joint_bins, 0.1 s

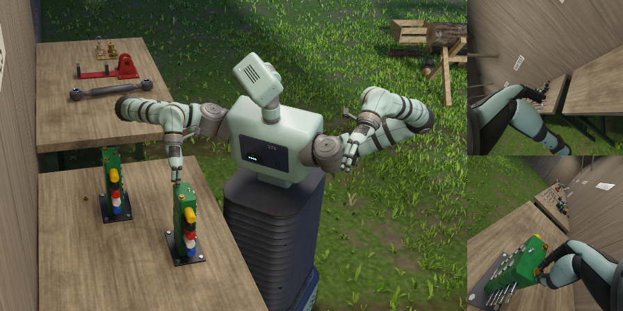R joints 105 75 -55 118 115 -91 68, 516 -130 233, 1 -1 -100, 85 52 0, 2, tips 11 30 105, 15 50 106, 6 38 58. L joints 81 136 -24 118 136 -74 49, 421 363 399, 33 0 -94, -94 0 -33, 81, tips 13 11 103, 20 -88 105, 5 -90 105. Torso joints 120. Base. Camera 1702 627 1157, -78 -37 -51, -45 89 4

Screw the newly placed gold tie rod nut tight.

128 128 128 128 128 128 128 1 126 117 131 126 139 131 128 128 128 128 128 128 128 128 128 128 255 128 128 128 128 128 128 128 128 128 128 128 128 128
